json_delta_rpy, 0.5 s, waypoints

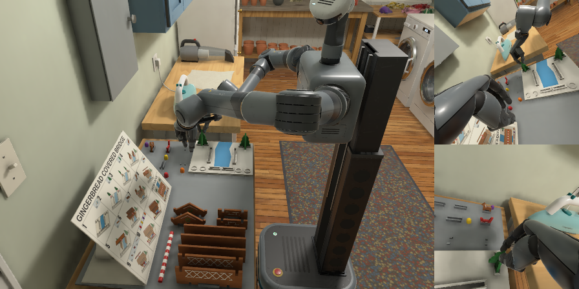R 532 -156 881, 4 26 -96, 88 -46 -9, 0, tips 18 37 123, 24 54 124, 6 45 63, -14 43 56. L 532 156 1007, -1 -1 -100, -43 90 0, 18, tips 17 -29 124, 25 -64 125, 6 -64 124, -13 -40 67. Base. Camera 347 1065 1638, 8 -82 -56, -100 -9 -1

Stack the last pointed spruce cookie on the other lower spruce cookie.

{"right": {"position": {"x": 0.6, "y": -0.6, "z": -9.9}, "rotation": {"roll": 0.0, "pitch": 0.1, "yaw": 3.2}, "thumb": {"thumb_x": 2.2, "thumb_y": 9.0, "thumb_z": -3.0}, "index": {"index_x": -1.0, "index_y": -8.6, "index_z": -3.0}, "ring": {"ring_x": 0.2, "ring_y": 0.1, "ring_z": 0.0}}, "left": {"position": {"x": 0.1, "y": -0.1, "z": -0.1}, "thumb": {"thumb_x": 0.0, "thumb_y": -0.8, "thumb_z": -0.4}, "index": {"index_x": -0.1, "index_y": -0.2, "index_z": 0.1}, "middle": {"middle_x": 0.0, "middle_y": 0.1, "middle_z": 0.0}, "ring": {"ring_x": 0.0, "ring_y": 0.3, "ring_z": 0.4}}}
